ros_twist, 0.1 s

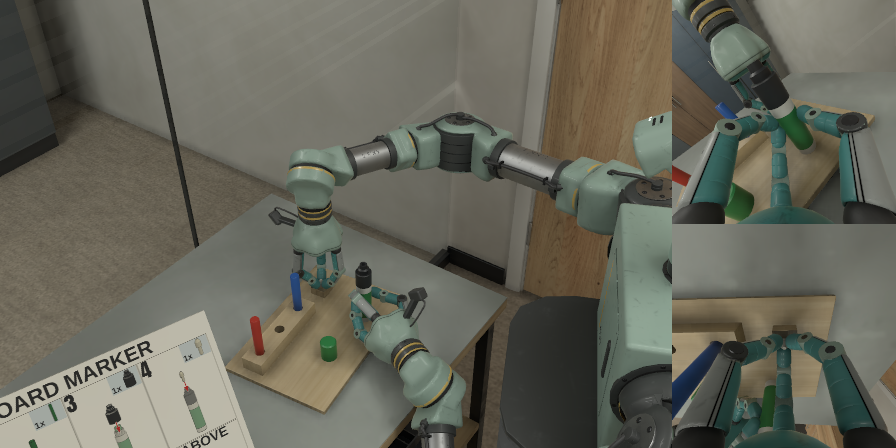R 579 -242 39, 0 0 -100, -73 -68 0, 5, tips 0 -10 146, 9 5 146, -8 5 146. L 484 -181 66, 66 -75 -3, -75 -66 0, 18, tips 0 25 146, 7 -11 142, -6 -11 141. Base. Camera 230 768 995, 23 -76 -61, -97 -26 -5

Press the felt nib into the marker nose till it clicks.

right_twist: {linear: {x: 0.000, y: 0.000, z: 0.000}, angular: {x: 0.00, y: 0.00, z: 0.00}}
right_gripper: {position: 0.000}
right_thumb: {thumb_x: 0.000, thumb_y: 0.000, thumb_z: 0.000}
right_index: {index_x: 0.000, index_y: 0.000, index_z: 0.000}
right_middle: {middle_x: 0.000, middle_y: 0.000, middle_z: 0.000}
left_twist: {linear: {x: 0.000, y: 0.000, z: 0.000}, angular: {x: 0.00, y: 0.00, z: 0.00}}
left_gripper: {position: 0.003}
left_thumb: {thumb_x: 0.000, thumb_y: 0.000, thumb_z: 0.000}
left_index: {index_x: 0.000, index_y: 0.000, index_z: 0.000}
left_middle: {middle_x: 0.000, middle_y: 0.000, middle_z: 0.000}
cmd_vel: {linear: {x: 0.000, y: 0.000}, angular: {z: 0.00}}
